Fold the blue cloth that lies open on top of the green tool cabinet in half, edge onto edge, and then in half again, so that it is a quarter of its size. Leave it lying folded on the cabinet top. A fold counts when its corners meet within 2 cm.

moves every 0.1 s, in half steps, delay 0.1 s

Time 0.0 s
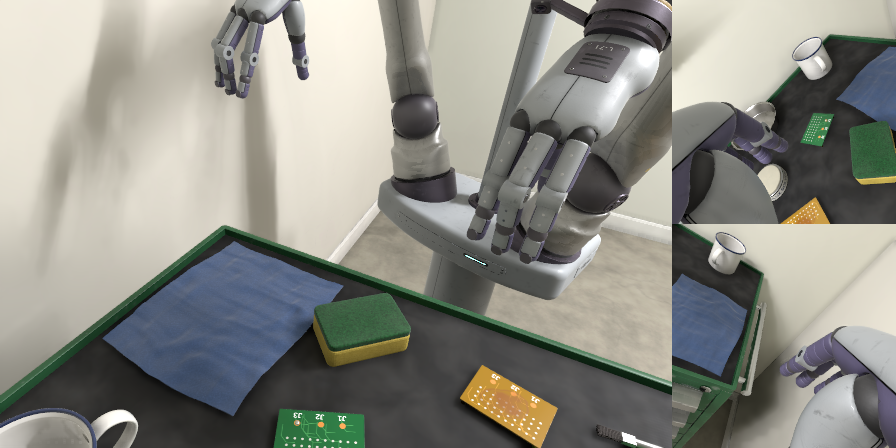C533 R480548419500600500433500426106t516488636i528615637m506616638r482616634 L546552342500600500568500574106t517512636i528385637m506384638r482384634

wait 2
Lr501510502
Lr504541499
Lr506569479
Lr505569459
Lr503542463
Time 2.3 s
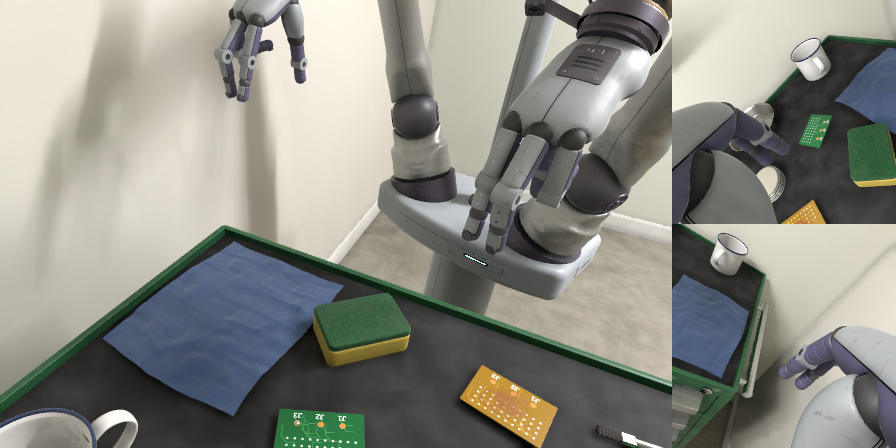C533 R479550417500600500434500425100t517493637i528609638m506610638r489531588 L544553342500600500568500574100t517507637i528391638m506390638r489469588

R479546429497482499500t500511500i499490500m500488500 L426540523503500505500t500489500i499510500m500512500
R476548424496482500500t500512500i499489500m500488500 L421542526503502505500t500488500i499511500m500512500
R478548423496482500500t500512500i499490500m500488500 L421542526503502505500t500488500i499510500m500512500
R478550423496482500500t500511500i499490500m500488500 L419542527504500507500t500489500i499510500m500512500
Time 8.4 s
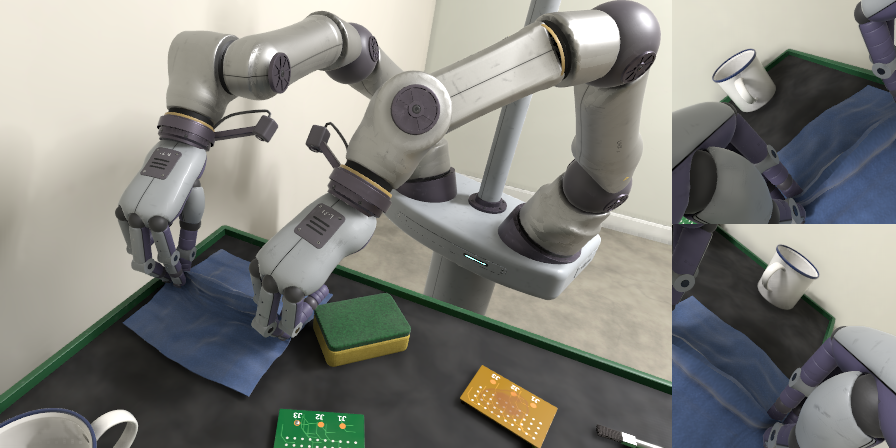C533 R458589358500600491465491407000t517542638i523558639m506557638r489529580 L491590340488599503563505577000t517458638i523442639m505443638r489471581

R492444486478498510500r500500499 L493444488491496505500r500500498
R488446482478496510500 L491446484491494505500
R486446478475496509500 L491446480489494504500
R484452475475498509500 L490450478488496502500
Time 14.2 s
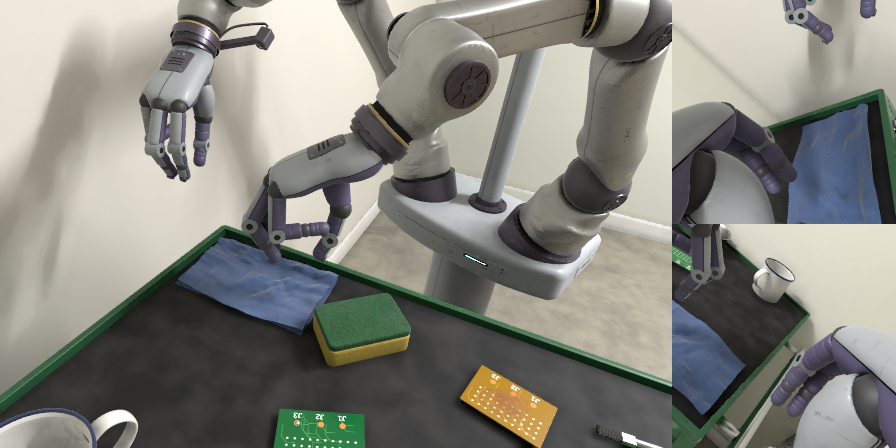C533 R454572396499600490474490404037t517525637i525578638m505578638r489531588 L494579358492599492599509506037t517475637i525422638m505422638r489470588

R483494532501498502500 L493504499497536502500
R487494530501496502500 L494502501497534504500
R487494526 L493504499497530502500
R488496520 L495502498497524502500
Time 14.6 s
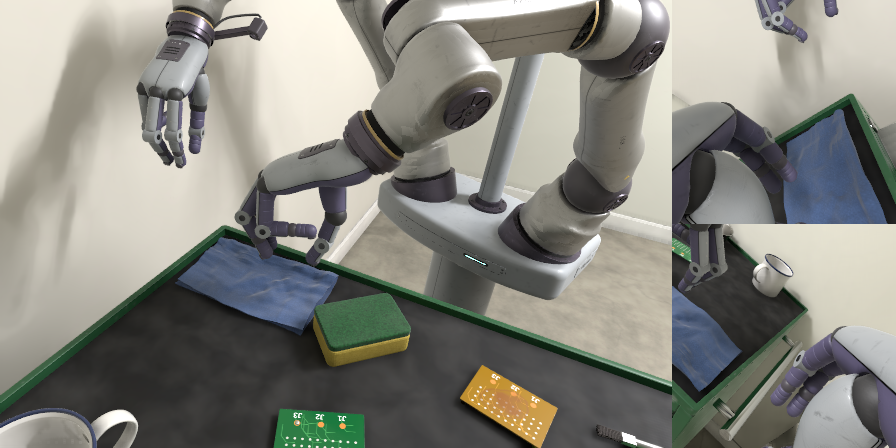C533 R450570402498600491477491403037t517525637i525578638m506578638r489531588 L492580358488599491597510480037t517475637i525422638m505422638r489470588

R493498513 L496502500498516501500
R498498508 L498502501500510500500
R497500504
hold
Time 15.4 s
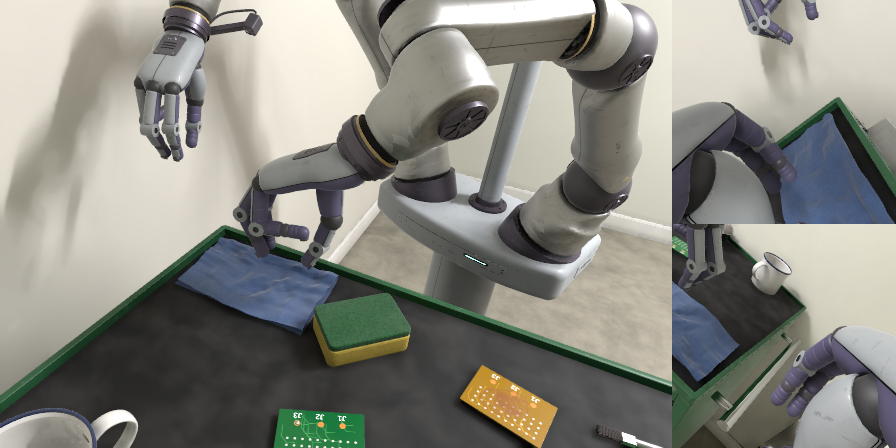C533 R449570405498600491477491403037t517525637i525578638m505578638r489531588 L491581358486599492595510469037t517475637i525422638m506422638r489470588

L494502501499500498500
L485508506500500496500
L476518514501502493500
L466524517502502492500
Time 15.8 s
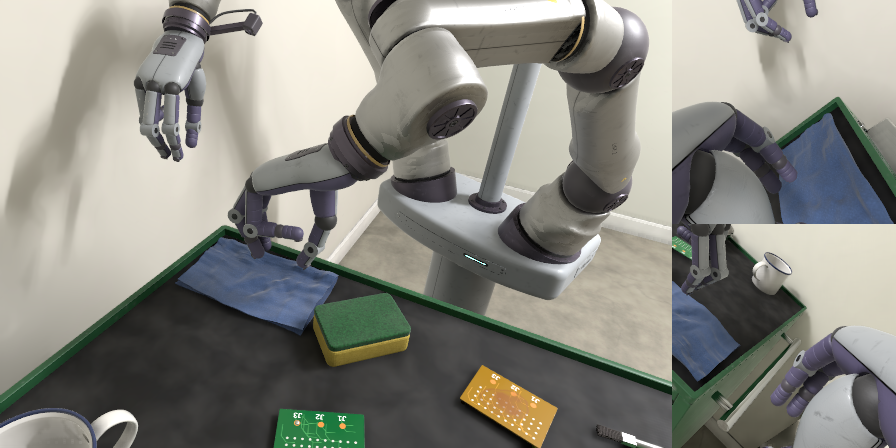C533 R449570405498600491477491403037t517525637i525578638m505578638r489531588 L488582359489599492595508468037t517475637i525422638m506422638r489470588

L464530518502502492500
L469536515501502490500
L476536511501502493500
L483534507
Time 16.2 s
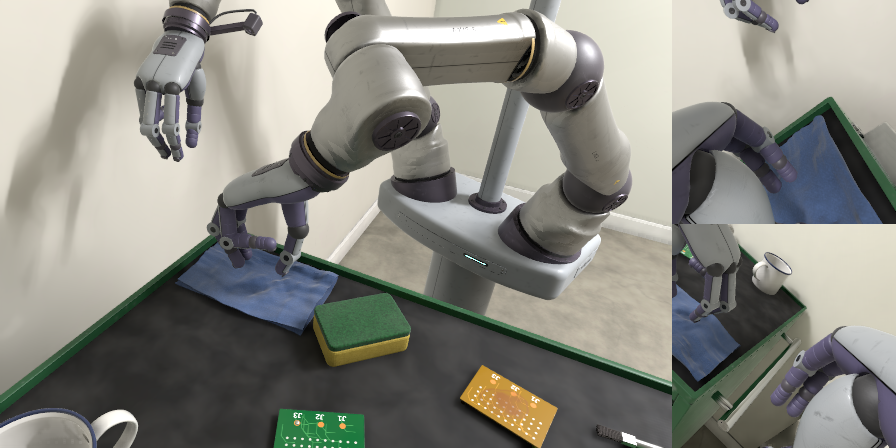C533 R449570405498600491477491403037t517525637i525578638m506578638r489531588 L482589362496600493594502467037t517475637i525422638m506422638r489470588

L491526505501500497500
L495524503
L498516501
L500510500
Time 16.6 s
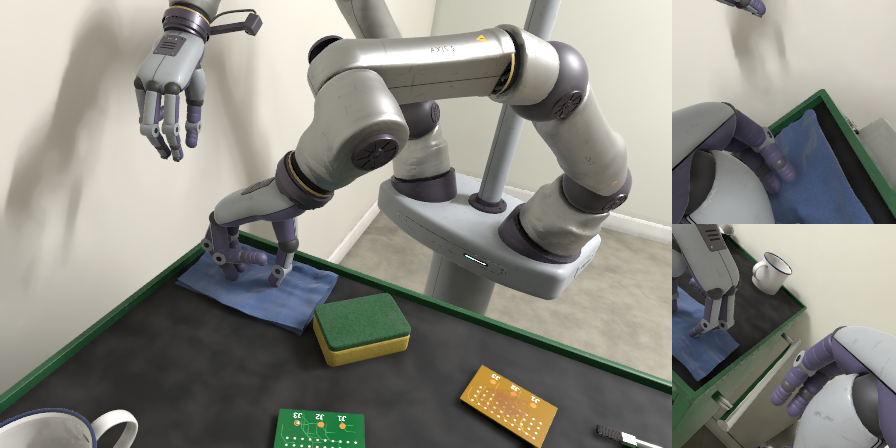C533 R449570405498600491477491403037t517525637i525578638m505578638r489531588 L480595363497600494594501467036t517475637i525422638m506422638r489470588

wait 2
Lt500495500i499506500m500506500
hold
Lt500495500i499507500m500506500
Lt500495500i499507500m500506500
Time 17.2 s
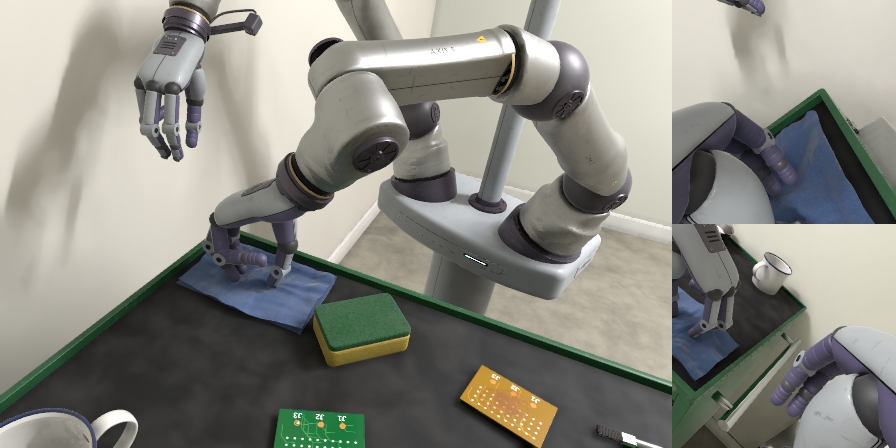C533 R449570405498600491477491403037t517525637i525578638m506578638r489531588 L480595363497600494594501467030t517472637i525426638m505426638r489470588

Li499507500m500506500
Lt500496500i499507500m500506500
Lt500495500i499507500m500506500
Lt500495500i499507500m500506500
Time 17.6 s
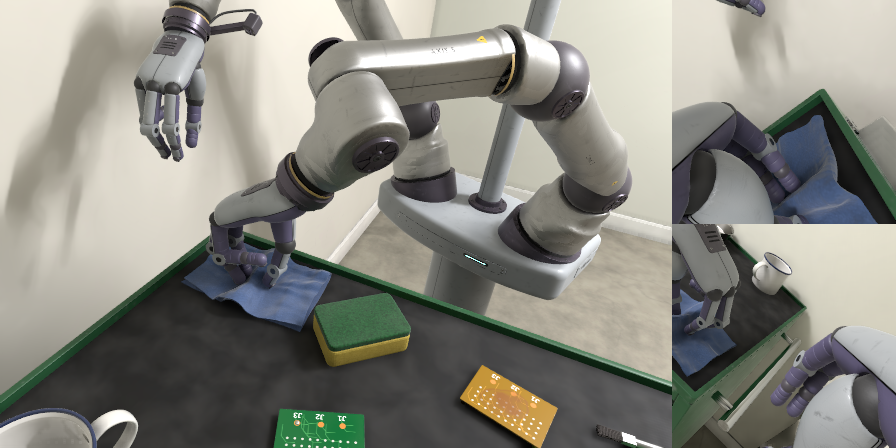C533 R449570405498600491477491403037t517525637i525578638m505578638r489531588 L480595363497600494594501467017t516468637i524434639m505434638r489470588

Lt500495500i499507500m500506500
Lt500495500i499507500m500506500
Lt500494500i499508499m500506500
Lt500493499m500506499
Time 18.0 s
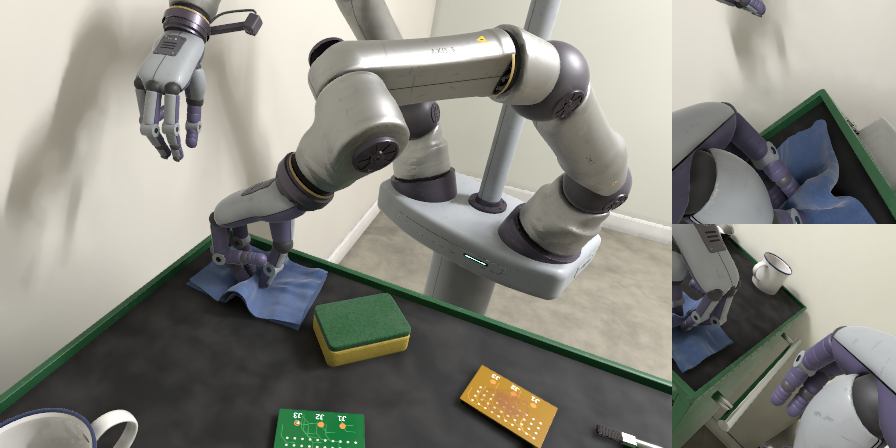C533 R449570405498600491477491403037t517525637i525578638m506578638r489531588 L480595363497600494594501467006t516464637i523441639m506440638r489470588

Lt500496499i500504499
Lt501493498i500505498m500503498r500500498
Lr500501495
hold
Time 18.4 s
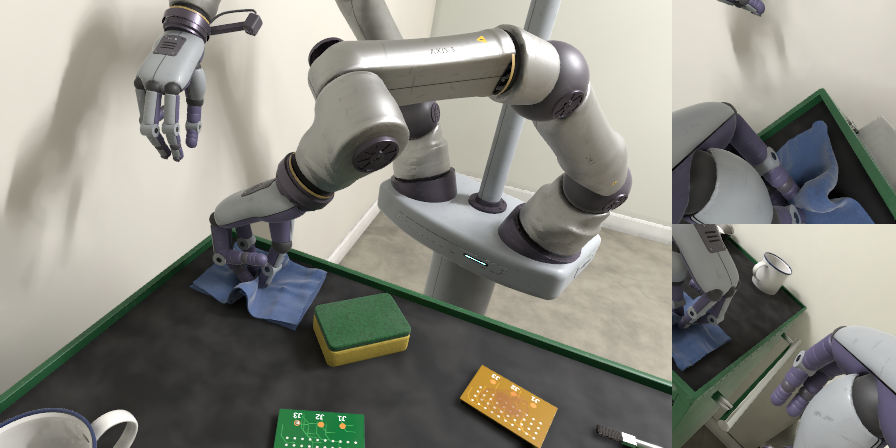C533 R449570405498600491477491403037t517525637i525578638m506578638r489531588 L480595363497600494594501467001t516462637i523444638m505445638r489469587

Lr500501495
Lr500501496
L500504500501502502500r500501496
L502500499500502504500
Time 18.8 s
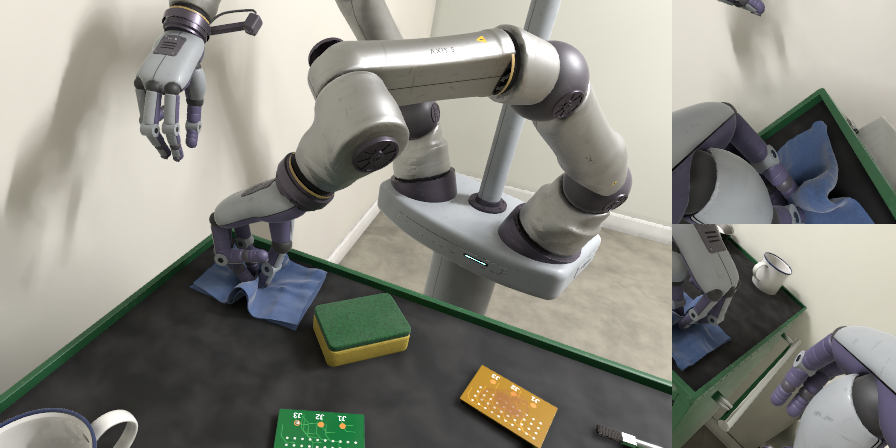C533 R449570405498600491477491403037t517525637i525578638m505578638r489531588 L480595363497600494594501467000t516461637i523444638m505445637r489471581

L502492499503500510500
L502482499506500515500
L500472500507502521500
L497464502509502525500
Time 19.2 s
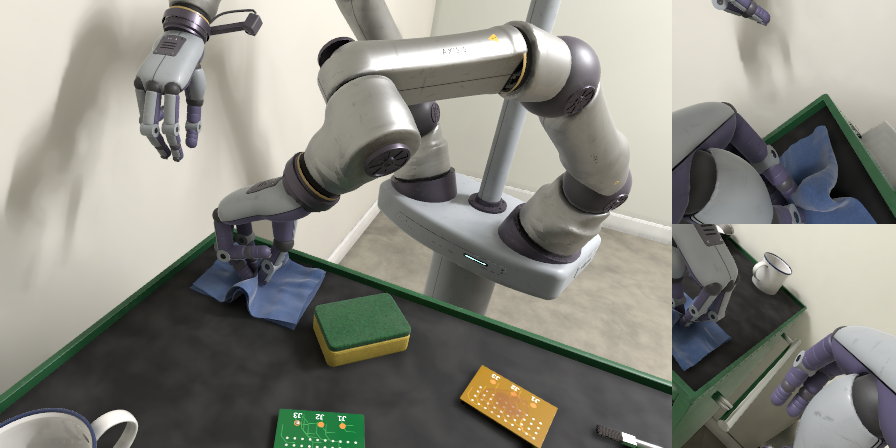C533 R449570405498600491477491403037t517525637i525578638m506578638r489531588 L480593363490599496594508467000t516461637i523444638m505445637r489471579

L491458505511502528500
L485452506512502530500
L478452510511504528500
L468454516509504525500
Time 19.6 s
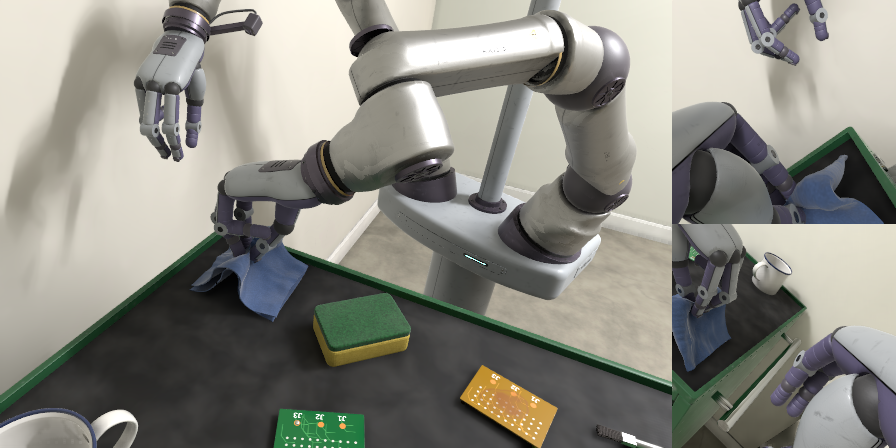C533 R449570405498600491477491403037t517525637i525578638m505578638r489531588 L478584364470595503590529467000t516461637i523444638m505445637r489471579

L465460515507502521500
L467470514506500515500
L475480512503500510500
L484488509
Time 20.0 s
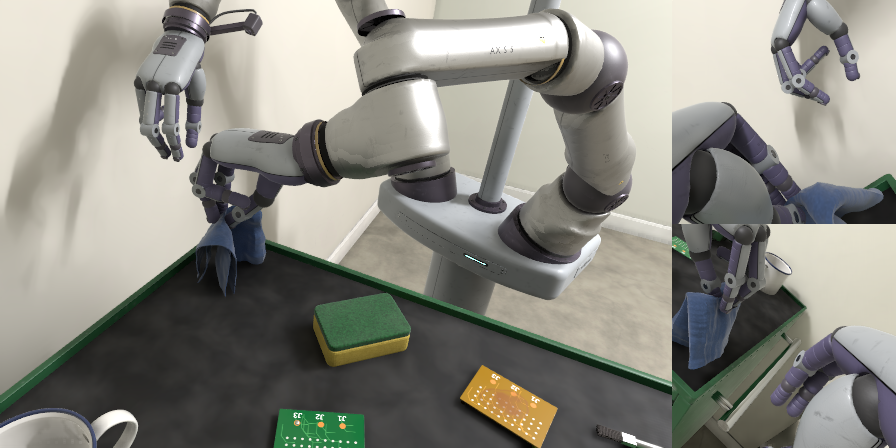C533 R449570405498600491477491403037t517525637i525578638m505578638r489531588 L469574368455589509583545468000t516461637i523444638m506445637r489471579

L491492505501500502500
hold
hold
hold
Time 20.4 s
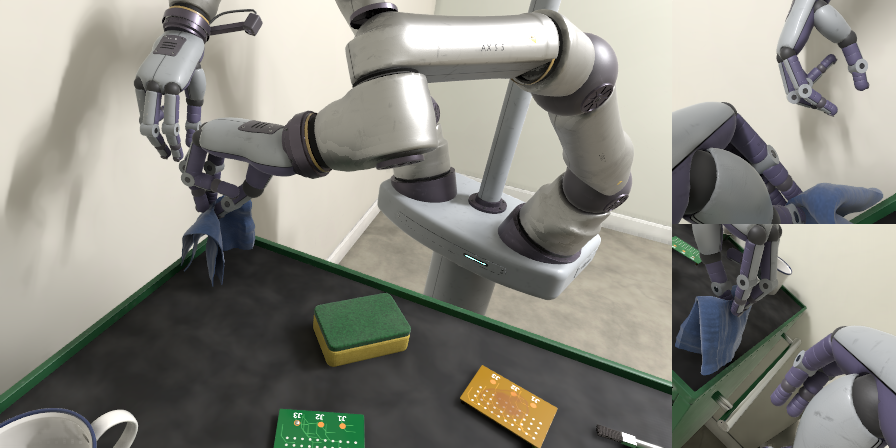C533 R449570405498600491477491403037t517525637i525578638m506578638r489531588 L467573369454588510582547468000t516461637i523444638m506445637r489471579

hold
hold
hold
hold
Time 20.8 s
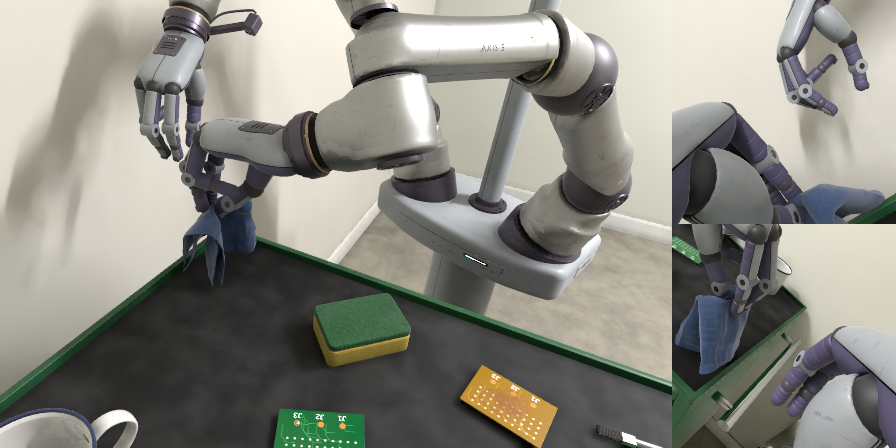C533 R449570405498600491477491403037t517525637i525578638m506578638r489531588 L467573369454588510582547468000t516461637i523444638m506445637r489471579

hold
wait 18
L505508497
L510516494
L522528490
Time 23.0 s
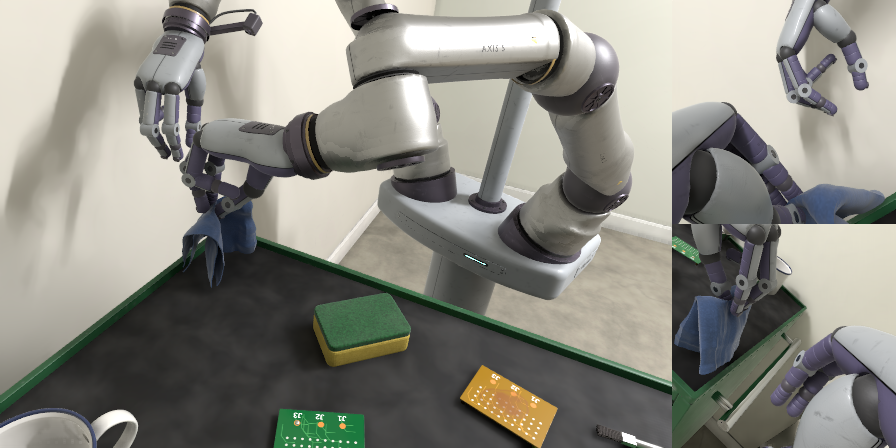C533 R449570405498600491477491403037t517525637i525578638m506578638r489531588 L468573369454588510582547468000t516461637i523444638m505445637r489471579

L530538488
L534544483
L537544484
L539542483
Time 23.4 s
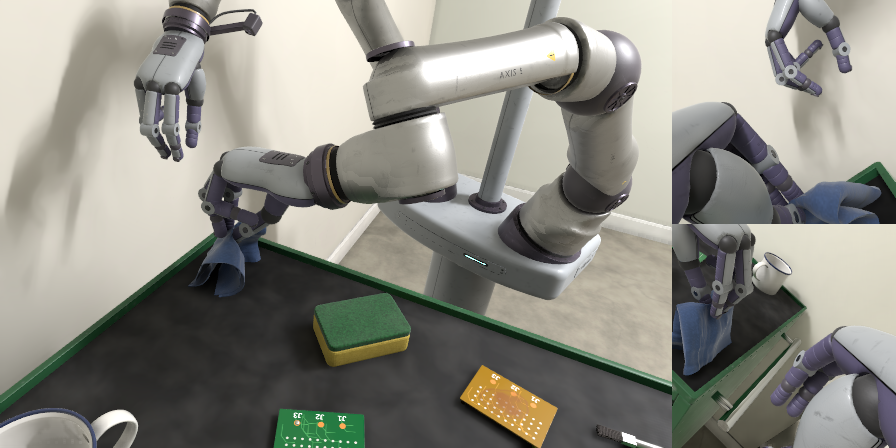C533 R449570405498600491477491403037t517525637i525578638m506578638r489531588 L474581366454588509582547468000t516461637i523444638m505445637r489471579

L540540482
L542536481
L544534480
L540520482
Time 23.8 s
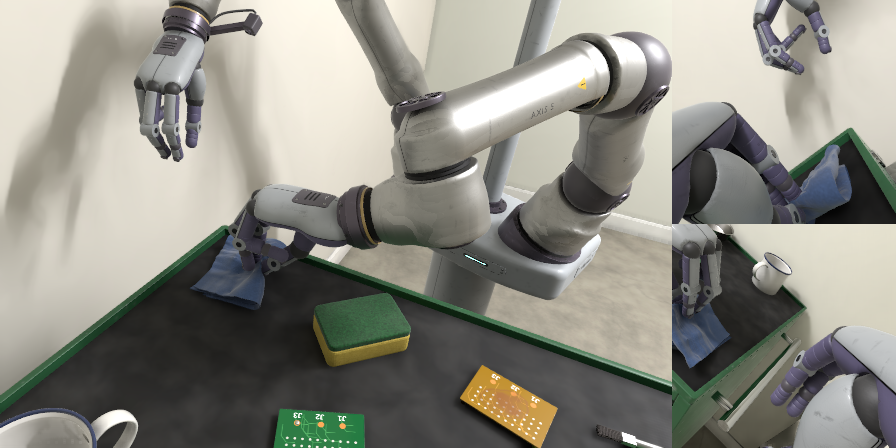C533 R449570405498600491477491403037t517525637i525578638m505578638r489531588 L483590362454588509582547468000t516461637i523444638m506445637r489471579

L535508485
L525502488
L516500491
hold
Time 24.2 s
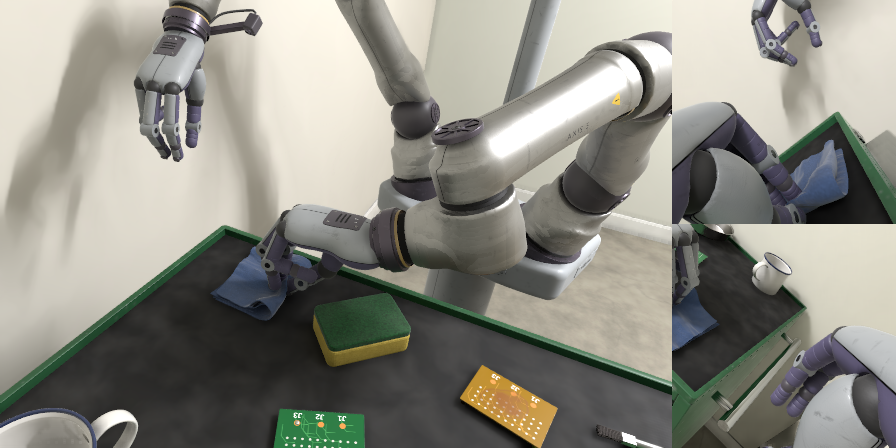C533 R449570405498600491477491403037t517525637i525578638m505578638r489531588 L490593359454588509582547468000t516461637i523444638m506445637r489471579

L502502499
hold
hold
L498496501i500504499
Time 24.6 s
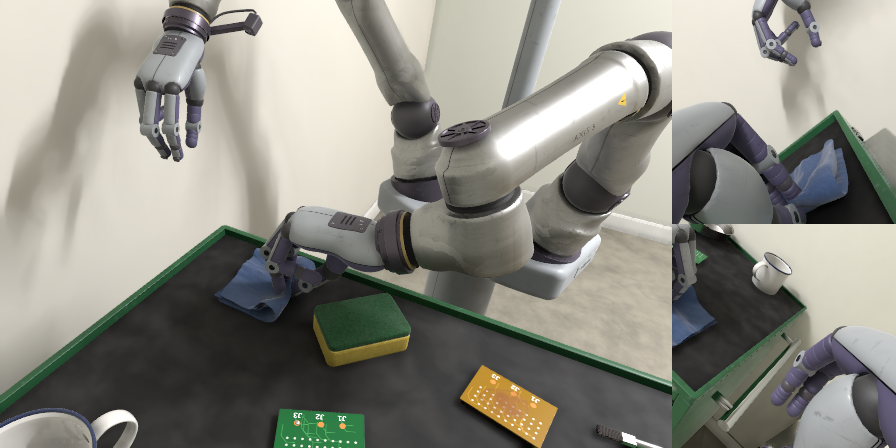C533 R449570405498600491477491403037t517525637i525578638m506578638r489531588 L491593358454588510582547468000t516461637i523444638m506445637r489471579

L498490501t500499500i500497501m500495501r500500502
L497482504t500510500i501487501m500482501r500499506
L496476505t500517500i502475500m500478501r500498509
L497468506t500517499m500482499
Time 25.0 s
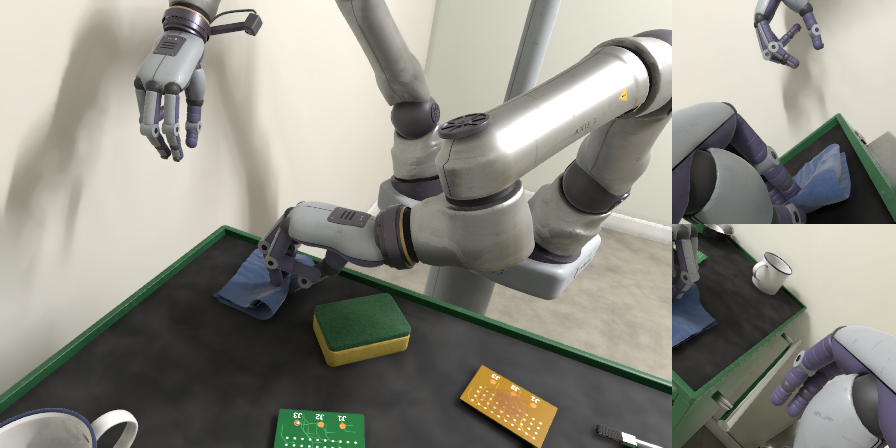C533 R449570405498600491477491403037t517525637i525578638m506578638r489531588 L491591359454588510582547468006t516462637i523441639m505439638r489471581

L501460506i502484499m500488500
L508450510499498498500t500504500i501495499m500494500
L518448513498494497500
L530446522495490491500
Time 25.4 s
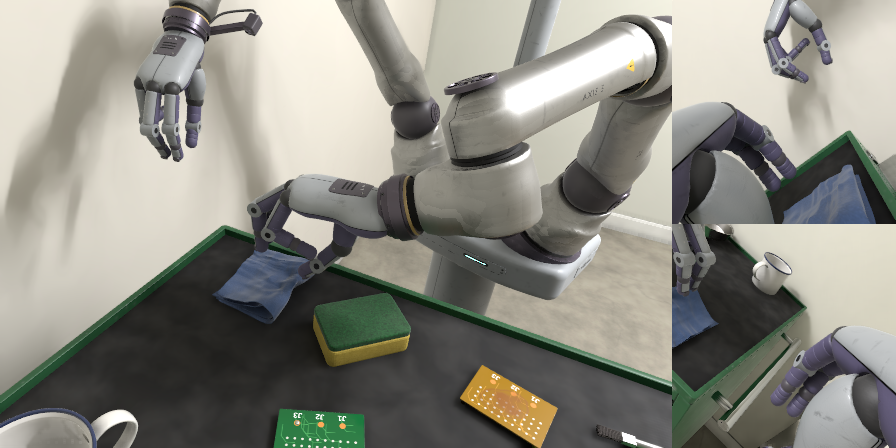C533 R449570405498600491477491403037t517525637i525578638m506578638r489531588 L491582360454589509583546468044t516479637i525417639m505419638r489470588

L540450526493486488500
L540456526491486489500
L535464522494486490500
L524476514495490491500
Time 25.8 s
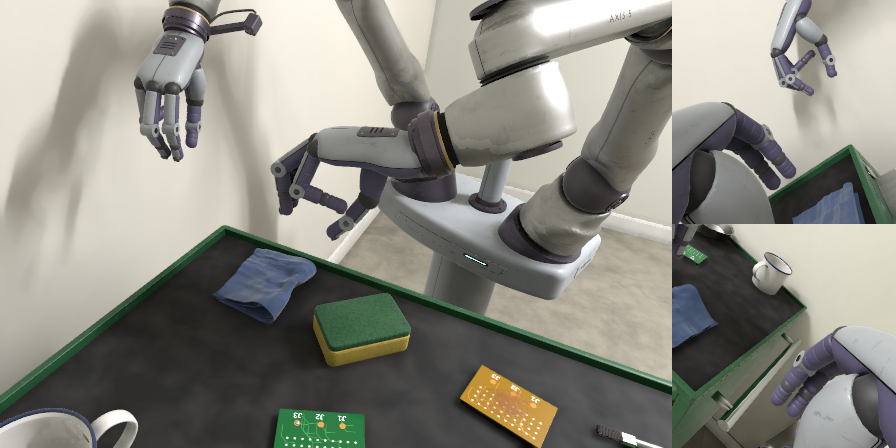C533 R449570405498600491477491403037t517525637i525578638m506578638r489531588 L499571365460592501589539474044t516479637i525418638m506418638r489470588

L516486507497494495500
hold
hold
hold
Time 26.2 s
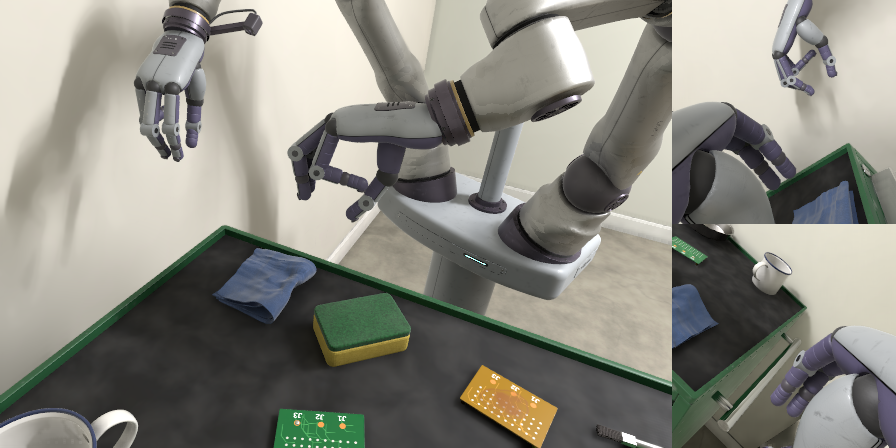C533 R449570405498600491477491403037t517525637i525578638m506578638r489531588 L503568367464593497591534478044t516479637i525418638m505418638r489470588

hold
hold
hold
hold
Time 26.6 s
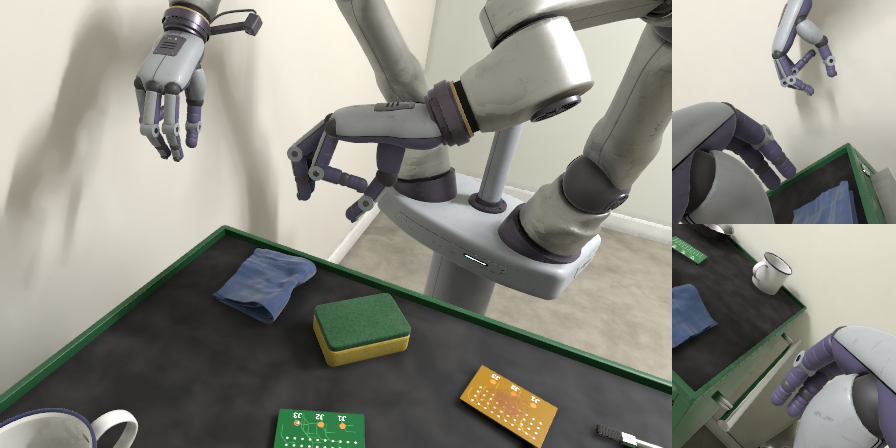C533 R449570405498600491477491403037t517525637i525578638m506578638r489531588 L503568367464593497591534478044t516479637i525418638m505418638r489470588

hold
hold
hold
hold
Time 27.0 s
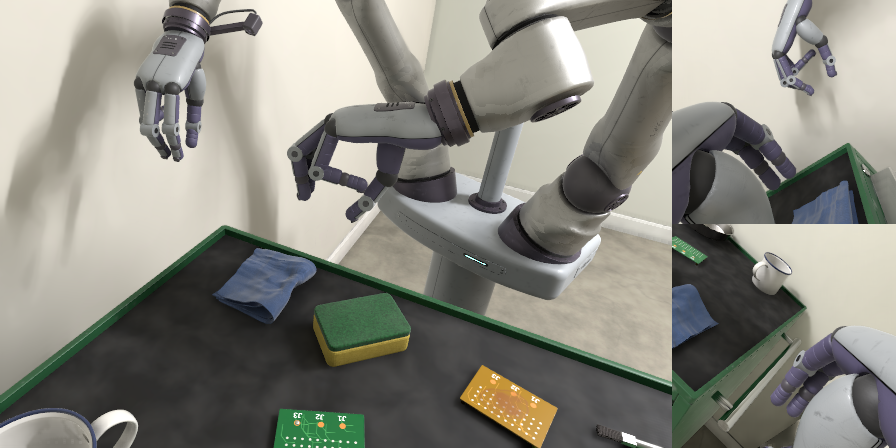C533 R449570405498600491477491403037t517525637i525578638m506578638r489531588 L503568367464593497591534478044t516479637i525418638m506418638r489470588

done
